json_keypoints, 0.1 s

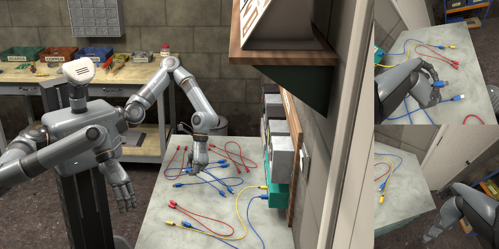R 502 -50 202, 0 0 -100, 100 0 0, 96, tips 17 -13 122, 29 106 123, 6 107 125, -18 107 121. L 382 312 94, -32 -24 -92, -93 26 25, 1, tips 17 -33 107, 25 -57 109, 6 -45 64, -14 -43 56. Base. Camera 1508 -472 1002, -74 51 -45, 58 82 -3
{"right": {"points": [502.2, -50.4, 321.7, 444.3, -50.3, 201.7, 560.3, -50.3, 201.7], "thumb": [16.8, -12.7, 121.9], "index": [29.1, 106.0, 123.5], "middle": [5.6, 107.0, 124.6], "ring": [-18.0, 106.8, 121.1]}, "left": {"points": [420.3, 341.4, 203.7, 372.4, 315.2, 96.3, 392.0, 309.7, 91.0], "thumb": [16.7, -33.4, 106.7], "index": [24.9, -57.4, 109.0], "middle": [5.6, -44.7, 63.7], "ring": [-13.6, -43.0, 56.3]}, "base": [0.0, 0.0, 0.000]}

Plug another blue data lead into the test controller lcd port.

{"right": {"points": [503.0, -49.6, 321.4, 444.9, -49.6, 201.4, 560.9, -49.6, 201.4]}, "left": {"points": [431.4, 358.6, 257.1, 381.2, 348.4, 148.1, 398.9, 340.9, 142.5], "thumb": [19.7, -48.4, 99.7], "index": [23.9, -42.4, 99.0], "ring": [-13.5, -43.0, 56.2]}}
